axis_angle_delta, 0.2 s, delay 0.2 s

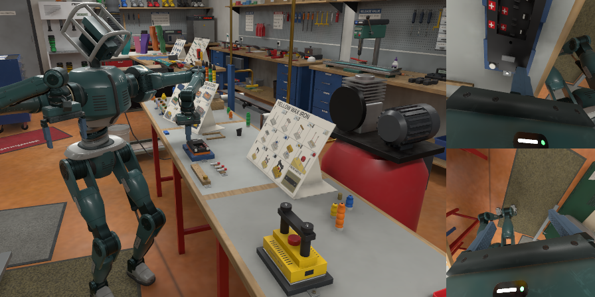R 357 -333 232, 0 0 -100, 0 -100 0, 110. L 306 277 61, -2 -2 -100, -51 -86 2, 0. Base. Camera 1484 -847 622, -61 71 -36, 76 65 -1

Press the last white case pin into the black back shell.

right position: 0.0 0.0 0.0
left position: 1.8 -0.5 1.8; rotation: -0.50 0.87 -0.01 0.2; gripper: 0.0
base: 0.0 0.0 0.0
